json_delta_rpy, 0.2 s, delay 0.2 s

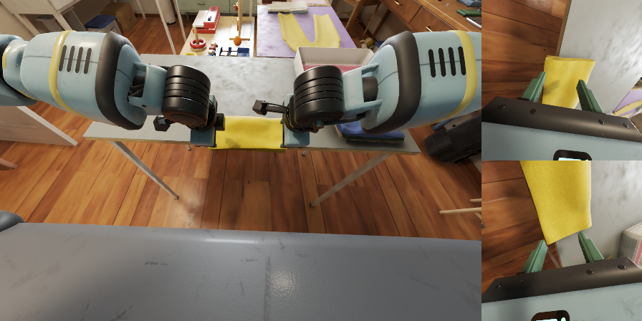R 507 -112 73, 43 -1 -90, 90 1 43, 60. L 504 93 69, 43 -1 -91, 91 0 43, 60. Base. Camera 202 2 428, 51 2 -86, 4 -100 0

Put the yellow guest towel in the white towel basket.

{"right": {"position": {"x": -14.4, "y": -0.3, "z": -8.9}, "rotation": {"roll": 0.4, "pitch": -6.9, "yaw": 0.0}}, "left": {"position": {"x": -15.0, "y": 0.8, "z": -10.4}, "rotation": {"roll": 0.2, "pitch": -6.9, "yaw": 0.0}}}
